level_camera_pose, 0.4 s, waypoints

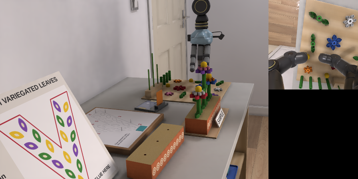R 298 353 1468, -1 100 -4, -29 -4 -95, 23, tips 0 -24 158, 30 122 160, 0 22 160, -30 121 161. Camera 442, -2 29 96, 100 7 0
R574588617499600496471496405023t500500500i500500500m500500500r500500500

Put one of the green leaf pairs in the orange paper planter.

R575600615499600494474494403024i500504496r500502498
